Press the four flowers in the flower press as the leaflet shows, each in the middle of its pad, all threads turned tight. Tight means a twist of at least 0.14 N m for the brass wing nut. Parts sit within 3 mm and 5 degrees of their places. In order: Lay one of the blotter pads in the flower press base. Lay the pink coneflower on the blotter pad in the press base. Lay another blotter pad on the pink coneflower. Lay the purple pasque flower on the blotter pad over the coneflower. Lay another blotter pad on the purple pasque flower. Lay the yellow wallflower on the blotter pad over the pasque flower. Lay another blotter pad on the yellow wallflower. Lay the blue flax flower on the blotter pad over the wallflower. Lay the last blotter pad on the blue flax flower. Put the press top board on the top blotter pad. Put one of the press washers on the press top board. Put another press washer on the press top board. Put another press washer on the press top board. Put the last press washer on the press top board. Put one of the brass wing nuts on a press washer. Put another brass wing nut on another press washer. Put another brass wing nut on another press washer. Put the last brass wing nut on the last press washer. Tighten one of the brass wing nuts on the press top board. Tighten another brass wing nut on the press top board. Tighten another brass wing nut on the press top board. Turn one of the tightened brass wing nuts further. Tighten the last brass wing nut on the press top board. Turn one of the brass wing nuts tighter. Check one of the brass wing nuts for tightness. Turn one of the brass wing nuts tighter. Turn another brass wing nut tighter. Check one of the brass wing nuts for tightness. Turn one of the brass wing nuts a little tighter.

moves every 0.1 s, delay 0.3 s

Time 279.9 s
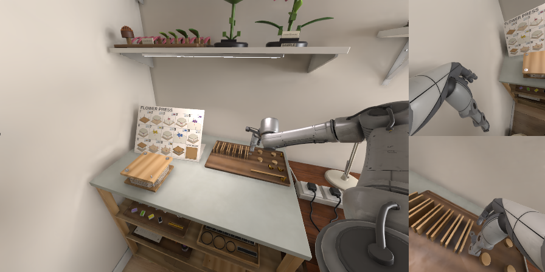C530 R571626423482598507531499595017t516528622i518574624m507547580r489543571e616541325 L372546312500600500545500411104t509510633i525388635m506387635r489387631e356518210 E473530

R500500499
hold
hold
hold
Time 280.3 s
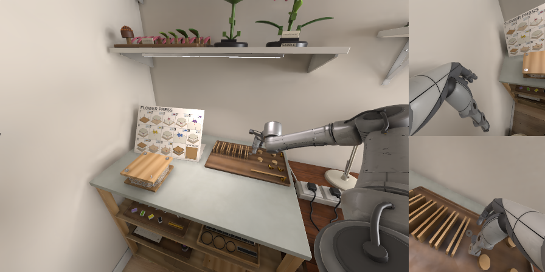C530 R574630425479598507532500595017t516528622i518574624m507547580r489543571e616543325 L372546312500600500545500411104t509510633i525388635m506387635r489387631e356518210 E473530

hold
hold
R498498498
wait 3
R499500499
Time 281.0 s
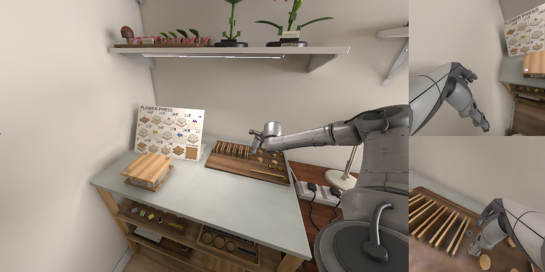C530 R574630425479598507532500595017t516528622i518574624m507547580r489543571e616543325 L372546312500600500545500411104t509510633i525388635m506387635r489387631e356518210 E473530

R498503500
R496507501
R495509502500499499500
R495510502
R496510501
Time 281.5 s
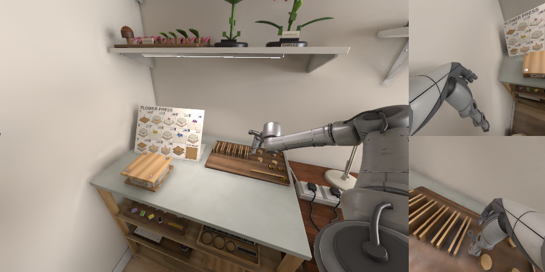C530 R573631425479598507532500595017t516528622i518574624m507547580r489543571e616544326 L372546312500600500545500411104t509510633i525388635m506387635r489387631e356518210 E473530

R498509499
R500508498
R500506499
R500503499
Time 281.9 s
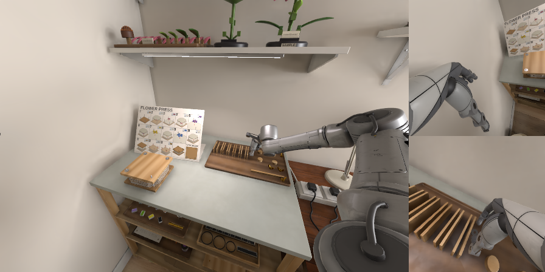C530 R571636426480598506531500595017t516528622i518574624m507547580r489543571e614547328 L372546312500600500545500411104t509510633i525388635m506387635r489387631e356518210 E473530

hold
hold
Rt500502500i499498500
Rt501505500i500495500
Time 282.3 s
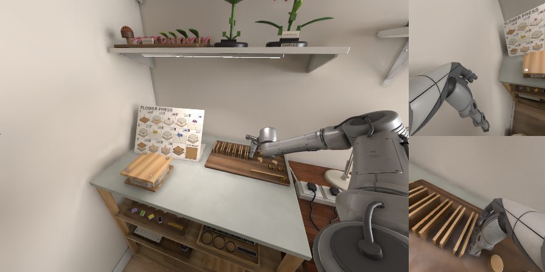C530 R571638426480598507531500595016t516528622i518574624m507547580r489543571e614548329 L372546312500600500545500411104t509510633i525388635m506387635r489387631e356518210 E473530

hold
Rt501505500i501495500
Rt501505500i501495500
Rt501505500
Rt501505500i500496500
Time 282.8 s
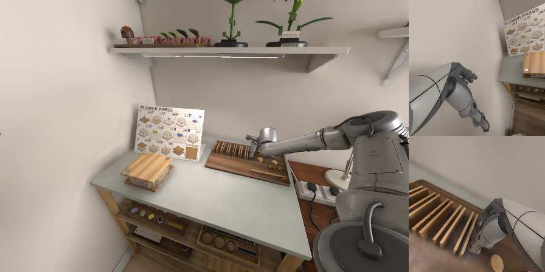C530 R572638426480598507531500595010t517532622i518570623m507547580r489543571e614549329 L372546312500600500545500411104t509510633i525388635m506387635r489387631e356518210 E473530

Rt501505500i500496500
Rt500501500i500499500
Rt500504498i500496498m500500498r500500499
Rt500505497i501495497m500500496r500500497
Rt501507497i501493497
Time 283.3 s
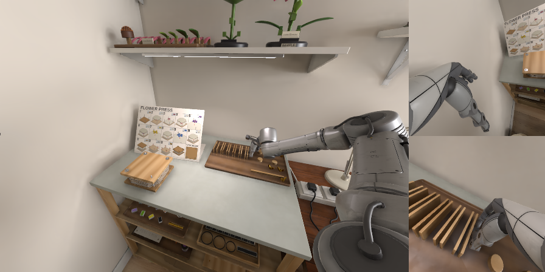C530 R572638426480598507531500595003t517537623i518566624m507547580r489543571e614549329 L372546312500600500545500411104t509510633i525388635m506387635r489387631e356518210 E473530

Rt500508497i501492497m500500497r500500497
Rt501509497m500500497r500500497
Rt501509497m500500497r500500497
hold
R500498499t501509497m500500497r500501497
R500496499
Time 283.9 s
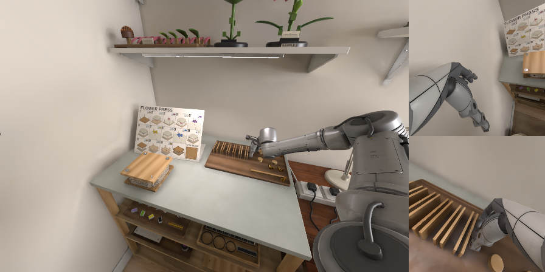C530 R572638426480598507531500595004t517536622i518566623m507547576r489543567e614549329 L372546312500600500545500411104t509510633i525388635m506387635r489387631e356518210 E473530

R500493499t500508498i501493497m500500497r500501497
R499488499t500504499i501495498m500500497r500501498
R499485499t500504499i501496498m500501498r500501499
R500482499t500504499m500500501r500501501e499489499
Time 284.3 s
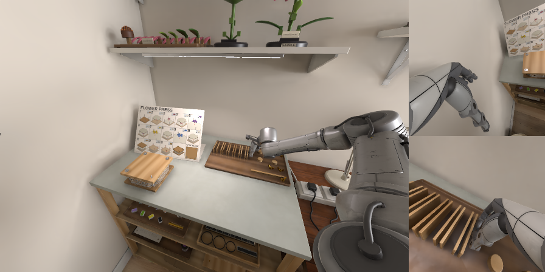C530 R572638426480598507531500595003t517537622i518566624m507547572r489544563e614548328 L372546312500600500545500411104t509510633i525388635m506387635r489387631e356518210 E473530

R500482499t500504499r500500502
R499485499t500504499i500496499
R499490499
hold
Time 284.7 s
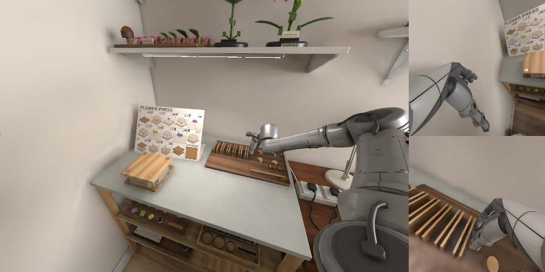C530 R572633426480598507531500595003t517537622i519565623m507548570r489545562e614545327 L372546312500600500545500411104t509510633i525388635m506387635r489387631e356518210 E473530

hold
hold
R496494497500498500500
R491489494499496500500
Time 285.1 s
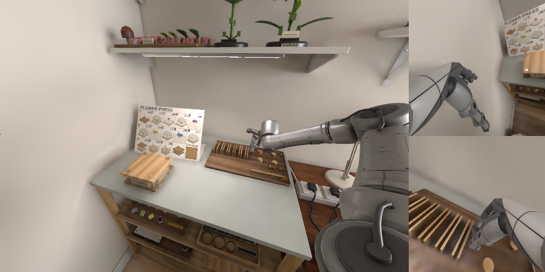C530 R571629426480598507531500595003t517537623i518565624m507547571r489545563e615543327 L372546312500600500545500411104t509510633i525388635m506387635r489387631e356518210 E473530

R482482491498493499500
R473478487496489499500
R463476484495486499500
R457476481495485500500
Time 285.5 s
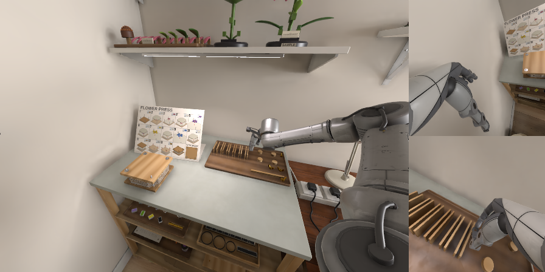C530 R569626425480598505528501596003t517537623i518565624m507547571r489545563e615542326 L372546312500600500545500411104t509510633i525388635m506387635r489387631e356518210 E473530

R453479479495484500500t500503499i501496498m500500501
R451482477495484500500t500504499i501495498e487491509
R451486477496485500500t500505498m500500499e486492510
R451488477497485501500t500506498i501494497m500501498r500501498e485494511
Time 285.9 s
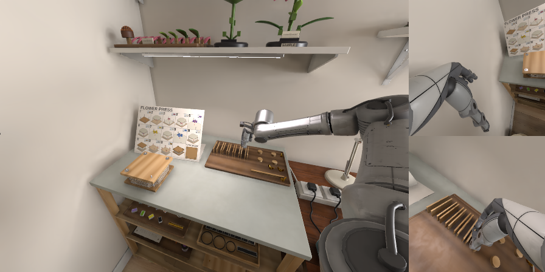C530 R553617418481598495508507599003t517537623i518565624m507547571r489545563e614538327 L372546312500600500545500411104t509510633i525388635m506387635r489387631e356518210 E473530

R450490476497485502500t500507497i501493497m500501497
R451491476498485502500t500506498i501494497r500501498
R450492476498485502500t500507498i501493497m500500498
R451494476499485502500t500504498i501496498m500500499
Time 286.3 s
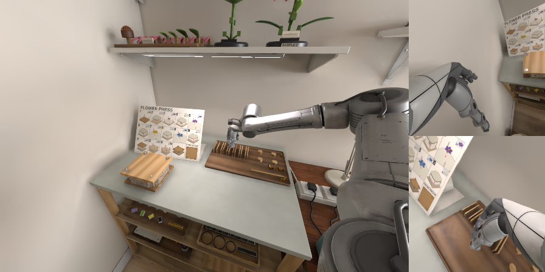C530 R532611408483597486485512598003t517537623i519565624m507548570r489546562e609534330 L372546312500600500545500411104t509510633i525388635m506387635r489387631e356518210 E473530

R450494476500485502500t500504498m500500501
R450495475500486503500t500504498m500500502r500499501e477500515
R450496475501486503500t499504499m500499503r500499502e475499515
R451497475501486503500t499504499
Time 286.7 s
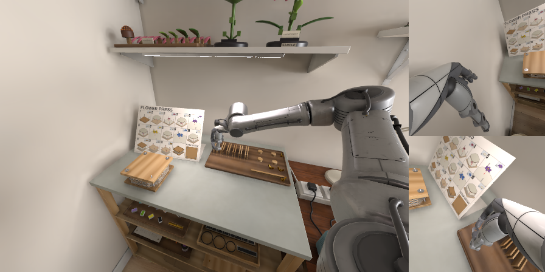C530 R511609398484597480464513592003t517537622i519565624m507548568r489546561e602534335 L372546312500600500545500411104t509510633i525388635m506387635r489387631e356518210 E473530

R451499475502487502500t499504499r500500502
R451499475502487502500t499504499m500500501
R451500474502487503500t499504499
R451501474502487503500t499504498e467506514
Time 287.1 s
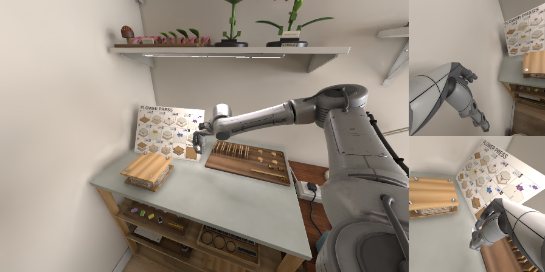C530 R490607388485596478445510583003t517537622i519565624m507547571r489545563e593534341 L372546312500600500545500411104t509510633i525388635m506387635r489387631e356518210 E473530

R452502473503487502500t499504498e463507514
R452503474503488502500t499504499e462508513
R456506475503489502500t499504499e465510511
R460506477503490502500t499504499e466511509
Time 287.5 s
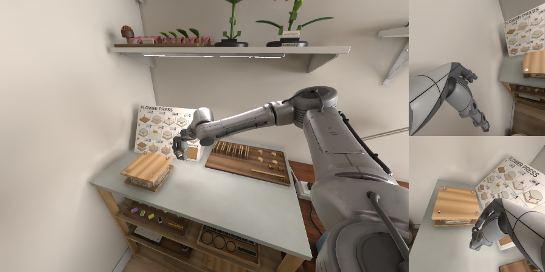C530 R469608377487597479430506571003t517537622i519565624m507548572r489545564e580537347 L372546312500600500545500411104t509510633i525388635m506387635r489387631e356517210 E473530

R468506480502492502500t500505498r500500499e472511507
R476506484502494502500t499504499i500497499e477510505
R486505489501496502500t499504499e484508503
R493503494501498501500t499504499r500500501
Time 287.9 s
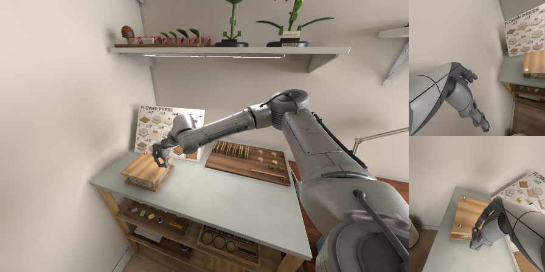C530 R451611367488597481420502560003t517537623i519565623m507548572r489545564e566540351 L372546312500600500545500411104t509510633i525388635m506387635r489387631e356518210 E473530

R498500497t500504498
Rt500504498
Rt499504498
R501499500t499503499i501496498
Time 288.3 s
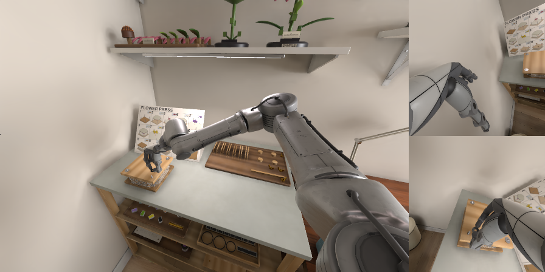C530 R445613364488598482417500555003t517537623i518565624m507548572r489545564e560543353 L372546312500600500545500411104t509510633i525388635m506387635r489387631e356518210 E473530

Rt499503499
Rt499503499
Rt499504499
Rt499504499
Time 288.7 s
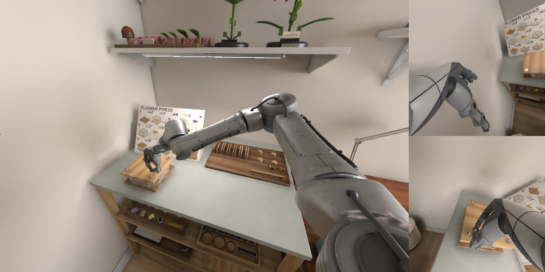C530 R445613364488598482417500556003t517537622i519565624m507548572r489545564e560543353 L372546312500600500545500411104t509510633i525388635m506387635r489387631e356518210 E473530

Rt499504499
Rt499504499
R502500499t499504499
R503500500t499504499
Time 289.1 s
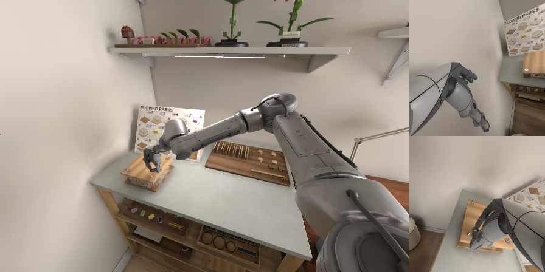C530 R445613364488598482417500556003t517537623i519565624m507548572r489545564e560543353 L372546312500600500545500411104t509510633i525388635m506387635r489387631e356518210 E473530

Rt499504498
Rt499504498
Rt499504498
Rt499504499
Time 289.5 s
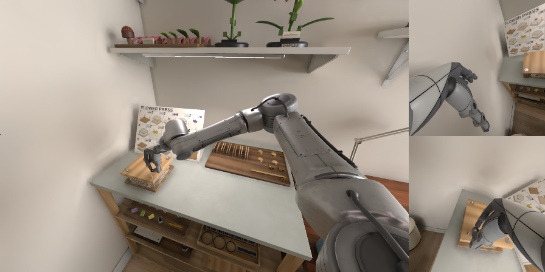C530 R445613364488598482417500556003t517537623i519565624m507548572r489545564e560543353 L372546312500600500545500411104t509510633i525388635m506387635r489387631e356518210 E473530

R500500498t499504499
R499502497t499504499
R498505497t499504499
R496507496t499504499
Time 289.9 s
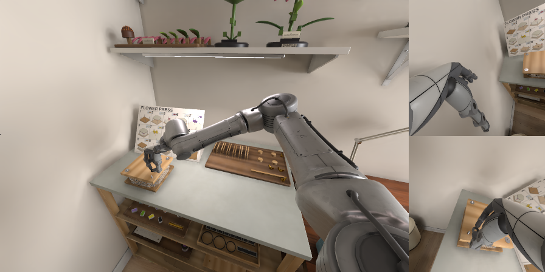C530 R445613364488598482417500556003t517537623i519565624m507548572r489545564e560543353 L372546312500600500545500411104t509510633i525388635m506387635r489387631e356518210 E473530

R496508496t499504499
R498508497t499504498
R500507498t499504498
R501506498t499504498
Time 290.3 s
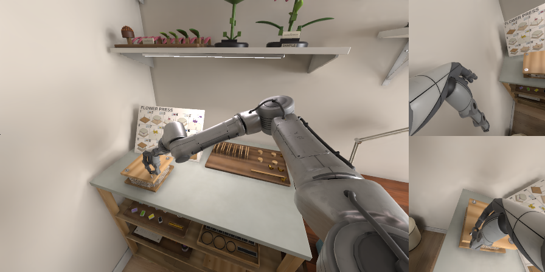C530 R444616362488598482417500556003t517537623i519565623m507548572r489545564e559545353 L372546312500600500545500411104t509510633i525388635m506387635r489387631e356518210 E473530

R501506499t499504499
R501506499t499504499
R501505499t499504499
R501503499t499504499
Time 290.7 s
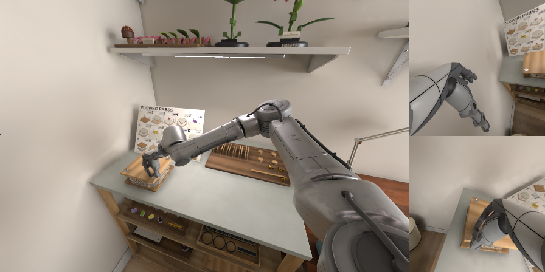C530 R443619362488598482417500556003t517537622i519565624m507548572r489545564e558548353 L372546312500600500545500411104t509510633i525388635m506387635r489387631e356518210 E473530

R502502500t499504499
Rt499504498
Rt499504498
R501499499t499504498
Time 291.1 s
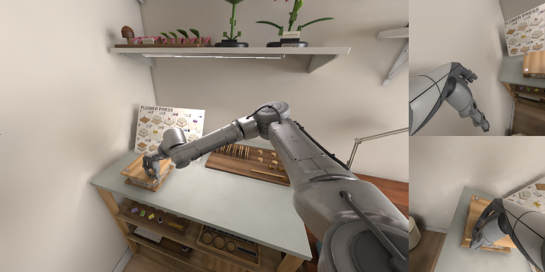C530 R443621362488598482417500556003t517537623i519565623m507548572r489545564e557550354 L372546312500600500545500411104t509510633i525388635m506387635r489387631e356518210 E473530

Rt499504499
Rt499502499i500498499
Rt500500501i500499500
Rt500499500i500501500
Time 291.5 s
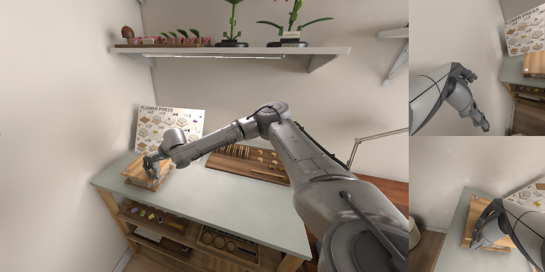C530 R443621362488598482417500556003t517537622i519565623m507548572r489545564e558550354 L372546312500600500545500411104t509510633i525388635m506387635r489387631e356518210 E473530

hold
Rt500498499i500502500
Rt499495500i499505500m500500504r500499503
Rt499494500i499506500m500499506r500499505
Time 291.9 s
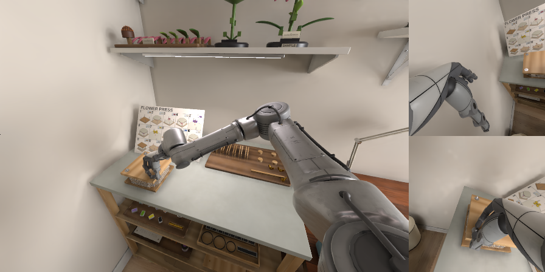C530 R443621362488598482417500556004t517536623i519565623m507548572r489545564e558550354 L372546312500600500545500411104t509510633i525388635m506387635r489387631e356518210 E473530

Rm500500506r500499505
Rm499500504r500499504
hold
Rm500500502
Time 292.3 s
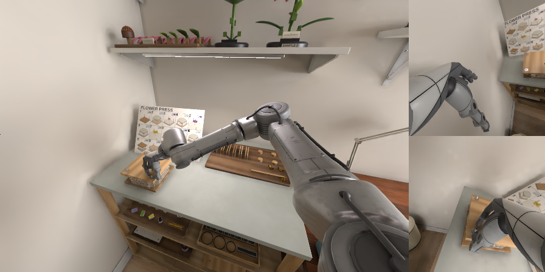C530 R443621362488598482417500556011t516531623i518571623m507547577r489544568e558550354 L372546312500600500545500411104t509510633i525388635m506387635r489387631e356518210 E473530

Rm500500501
R501498499
R501497499
R501494499
R501489500
R503484501
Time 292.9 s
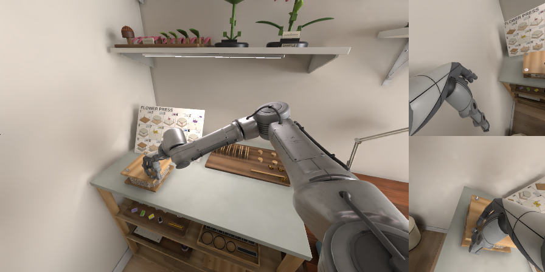C530 R443621362488598482417500556013t516530623i518572624m507547580r489544571e558550354 L372546312500600500545500411104t509510633i525388635m506387635r489387631e356518210 E473530

R505480502e502482498
R506480503
R506484504
R504490502
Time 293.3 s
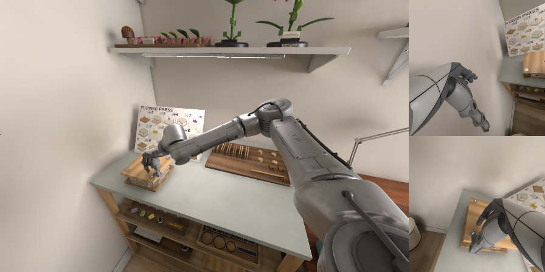C530 R444616362488598482417500556013t516530623i518572624m507547580r489544571e558547353 L372546312500600500545500411104t509510633i525388635m506387635r489387631e356518210 E473530

R502495500
hold
hold
hold
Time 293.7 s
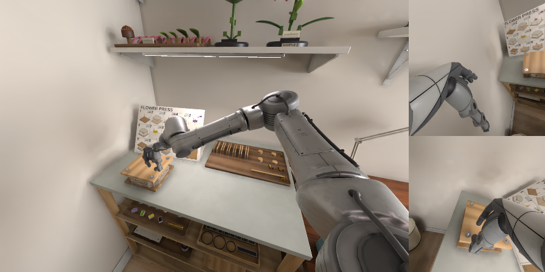C530 R445610364488598482417500556013t516530623i518572624m507547580r489544571e560541352 L372546312500600500545500411104t509510633i525388635m506387635r489387631e356517210 E473530

hold
Rt500499501i500501502
Rt498493506i498510508
Rt496479512i498525512
Rt494467510i499530509
Rt495469504i501525503
Ri501516498
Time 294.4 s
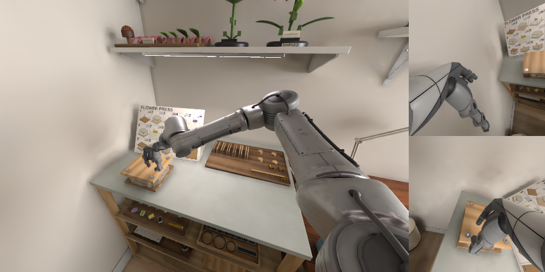C530 R445610364488598482417500556021t515526626i517579629m507547580r489544571e560541352 L372546312500600500545500411104t509510633i525388635m506387635r489387631e356517210 E473530

Rt498491498
hold
Ri500501500
Rt500499500
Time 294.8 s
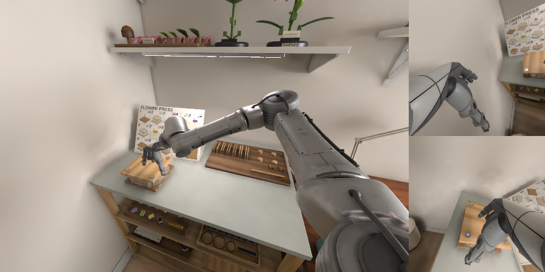C530 R445610364488598482417500556070t509493634i517610635m507547580r489544571e560541352 L372546312500600500545500411104t509510633i525388635m506387635r489387631e356517210 E473530

hold
hold
hold
hold
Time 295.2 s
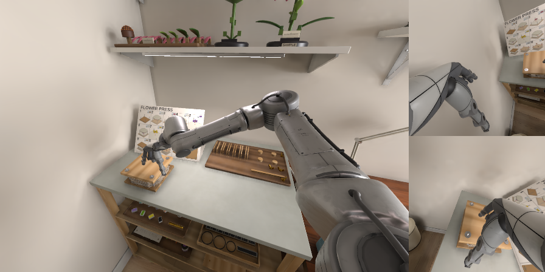C530 R445610364488598482417500556074t509490633i516612634m507547580r489544571e560541352 L372546312500600500545500411104t509510633i525388635m506387635r489387631e356517210 E473530

R507498500500498500500t501503501i500493501
R515496501500496499500t501507501i500489501
R527493503501493498500t502510501i500488501
R537491503501490497500t502511500i500489500
R547491505501488496500t502509500i500490500
R553493505501487496500t502509500i500489500
